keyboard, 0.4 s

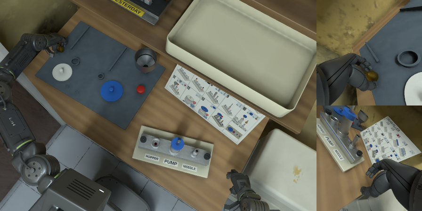R 332 1124 88, 0 100 0, -4 0 100, 33, tips 13 17 104, 20 62 105, 5 62 105, -8 34 55, -18 32 50. L -407 1225 717, -1 100 0, -49 0 -87, 31, tips 12 -17 105, 20 -61 106, 5 -61 106, -9 -34 56, -17 -33 50. Base. Camera 1251, 5 94 33, 100 -5 0

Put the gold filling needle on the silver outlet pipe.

L> f1 x11 thumb 0 -1 -1 index 0 1 0 middle 0 0 -1 ring 1 0 0 little -1 0 0
